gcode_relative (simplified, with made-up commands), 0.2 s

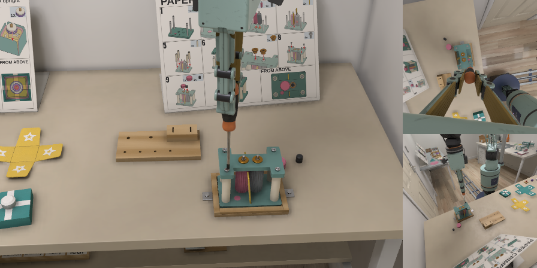R 499 -596 287, -1 0 -100, -95 31 1, 30. Base. Camera -322 -510 869, 77 -3 -63, -5 -100 0

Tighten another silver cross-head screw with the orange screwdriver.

G91 G1 X0.1 Y-1.2 Z0.0 A-0.2 B-0.1 C-17.9 S20.3
